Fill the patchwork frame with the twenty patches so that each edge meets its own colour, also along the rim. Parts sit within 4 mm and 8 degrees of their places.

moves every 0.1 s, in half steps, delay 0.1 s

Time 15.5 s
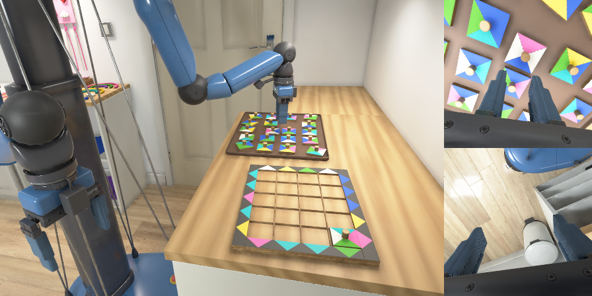C527 R436592338500600500549500587094e375557383 L551598492500600500499500600033e478559467

L497500618502518499500
L496502602503516501500
L497504582503514501500
L499510558500510500500
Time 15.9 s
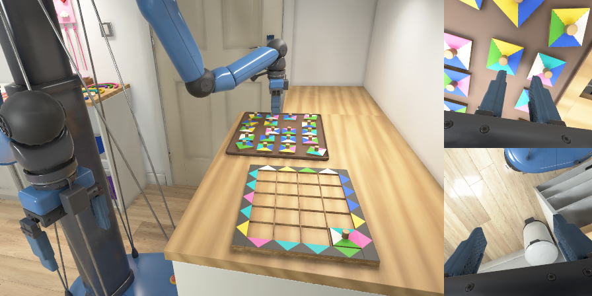C527 R436592338500600500549500587094e375557383 L550598517500600500513500599033e483556477

L499520536500506500500
L500518519
L500508507
hold
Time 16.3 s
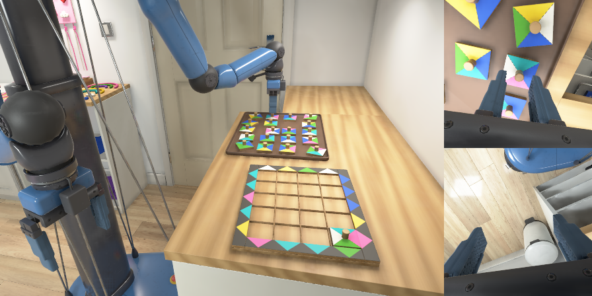C527 R436592338500600500549500587094e375557383 L550602526500600500518500598033e485554481

hold
hold
hold
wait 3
L498514501
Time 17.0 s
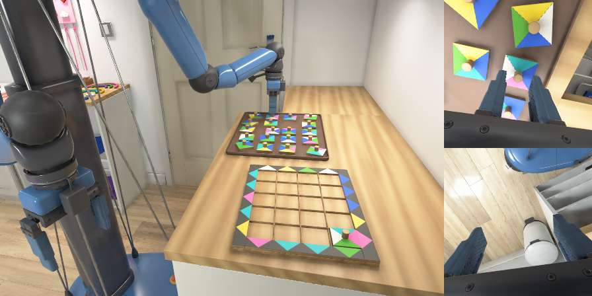C527 R436592338500600500549500587094e375557383 L550602526500600500518500598033e484554481

L498530501
L498528501
L501516502500500500473
L500506500
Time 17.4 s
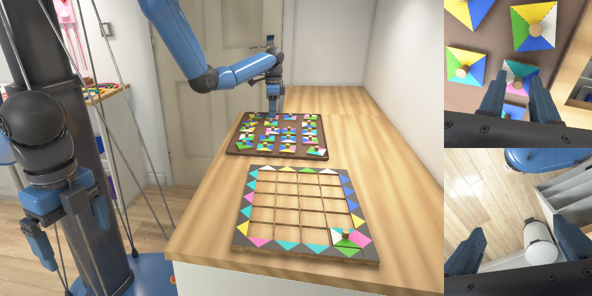C527 R436592338500600500549500587094e375557383 L550607526500600500518500598033e484554481

hold
L500500500
hold
hold
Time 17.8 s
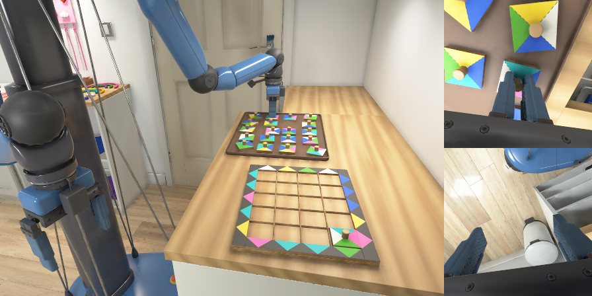C527 R436592338500600500549500587094e375557383 L550607526500600500518500598013e484554481

L500496500
L500480500
L499462498
L500458488500498500500
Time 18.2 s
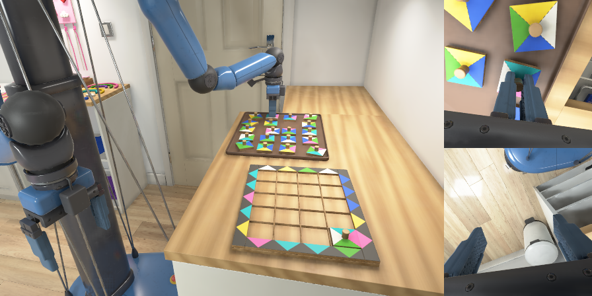C527 R436592338500600500549500587094e375557383 L550606526500600500518500598012e484554481

L497464473500494500500
L498476452500486500500
L498486430500480500500
L496494408500476500500
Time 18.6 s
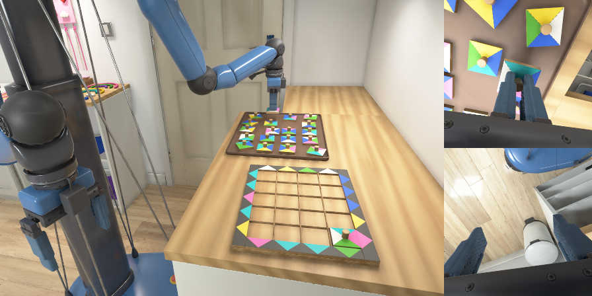C527 R436592338500600500549500587094e375557383 L549598522500600501514499599012e483555478

L495498392498472501500
L496500382498468501500
L496500375500466500500
L496500375500466500500
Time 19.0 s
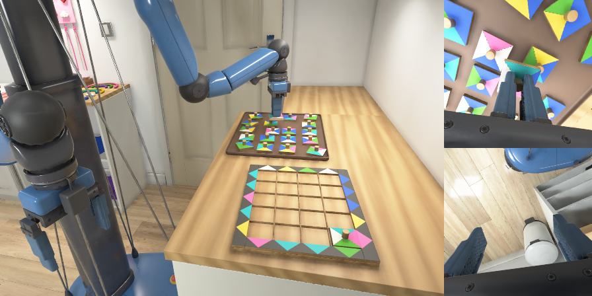C527 R436592338500600500549500587094e375557383 L549597497500600501491499600012e477559469

L495500376498466501500
L496500375497466499500
L496500375497466499500
L496500375498464501500
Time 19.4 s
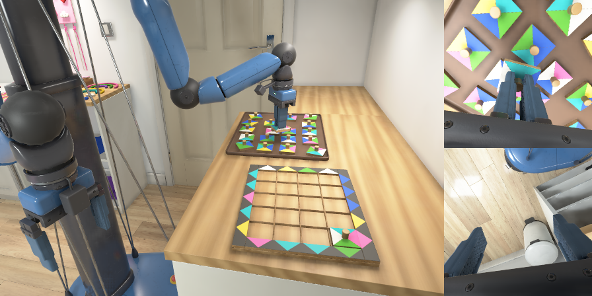C527 R436592338500600500549500587094e375557383 L547597469500600501465499594012e471561461

L496500375498466501500
L498500373499466498500
L498500373499466498500
L498500373497466499500
